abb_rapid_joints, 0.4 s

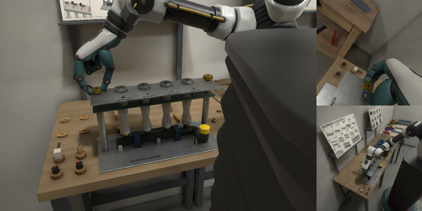R joints -9 42 123 40 -69 5, 402 -327 192, 0 0 -100, 96 29 0, 16, tips 15 34 122, 24 65 125, 6 66 125, -10 42 56, -22 42 51. Torso joints 462. Base. Camera 188 170 393, 12 -89 -44, -99 -12 -2
MoveAbsJ [-9.2,42.1,122.9,40.0,-68.7,5.3], vmax, fine, tool0;
g_MoveTo 16.2;
Set_thumb [14.7,34.3,122.4];
Set_index [24.3,65.3,125.0];
Set_middle [6.0,65.8,124.8];
Set_ring [-10.2,42.1,56.4];
Set_little [-21.9,41.6,51.4];
Set_torso [462.4];
Set_base [0.0,0.0,0.0];

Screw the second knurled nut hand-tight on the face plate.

MoveAbsJ [-6.4,25.6,124.1,13.4,-80.5,22.4], vmax, fine, tool0;
g_MoveTo 0.5;
Set_thumb [19.8,64.9,107.2];
Set_index [21.6,47.2,118.4];
Set_middle [5.4,47.0,116.4];
Set_ring [-10.7,42.5,55.9];
Set_little [-21.5,41.6,51.4];
